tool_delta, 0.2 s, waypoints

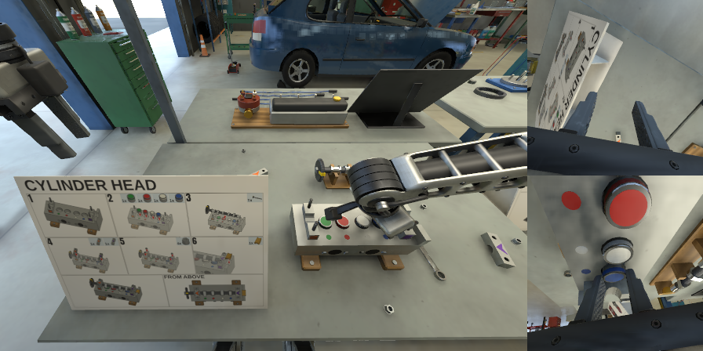R 280 373 208, 55 82 16, -30 1 96, 30. L -330 180 251, 0 100 0, -26 0 96, 50. Base. Head 0 47. Camera 478, 0 73 68, 100 0 0

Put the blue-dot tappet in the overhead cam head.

R502500502500500500470 L500500500500500500500 B500500500
